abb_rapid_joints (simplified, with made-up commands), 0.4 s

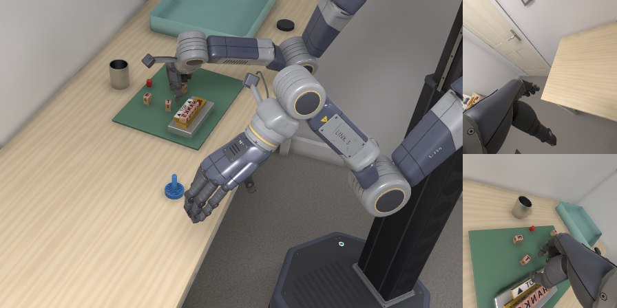R joints 44 27 -39 82 -21 -102 84, 450 -439 75, -1 -1 -100, -13 -99 1, 22, tips 15 21 124, 15 72 126, 6 44 72, -10 40 64, -21 39 59. L joints -7 46 -6 90 -3 -100 11, 585 119 271, 0 0 -100, -100 0 0, 96, tips 15 12 123, 21 -106 124, 4 -106 125, -13 -107 122, -28 -104 102. Torso joints 650. Base. Camera 900 699 985, -36 -64 -68, -90 43 7
T_ROB_R: MoveAbsJ [44.4,27.3,-39.4,81.8,-21.2,-102.2,84.5], v10, fine, tool0;
T_ROB_R: g_MoveTo 21.9;
T_ROB_R: Set_thumb [14.8,21.0,124.5];
T_ROB_R: Set_index [15.3,72.1,125.7];
T_ROB_R: Set_middle [6.5,43.8,72.4];
T_ROB_R: Set_ring [-9.8,40.0,63.8];
T_ROB_R: Set_little [-21.2,39.1,58.9];
T_ROB_L: MoveAbsJ [-6.8,46.3,-5.8,90.3,-3.3,-100.1,10.6], v10, fine, tool0;
T_ROB_L: g_MoveTo 96.0;
T_ROB_L: Set_thumb [15.0,12.0,123.1];
T_ROB_L: Set_index [21.1,-105.7,124.2];
T_ROB_L: Set_middle [4.0,-106.2,125.3];
T_ROB_L: Set_ring [-12.6,-106.9,121.5];
T_ROB_L: Set_little [-28.2,-104.4,102.2];
Set_torso [650.4];
Set_base [0.0,0.0,0.0];

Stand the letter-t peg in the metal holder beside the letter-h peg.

T_ROB_R: MoveAbsJ [37.2,34.8,-33.0,67.6,-18.1,-106.3,99.6], v150, fine, tool0;
T_ROB_R: g_MoveTo 21.7;
T_ROB_R: Set_thumb [15.5,21.1,124.4];
T_ROB_R: Set_index [15.2,71.7,125.7];
T_ROB_R: Set_middle [6.5,43.5,73.7];
T_ROB_R: Set_ring [-9.8,39.9,65.2];
T_ROB_R: Set_little [-20.8,39.1,58.9];
T_ROB_L: MoveAbsJ [-6.8,46.2,-5.8,90.5,-3.3,-100.2,10.6], v10, fine, tool0;
Set_base [-0.2,0.1,0.0];
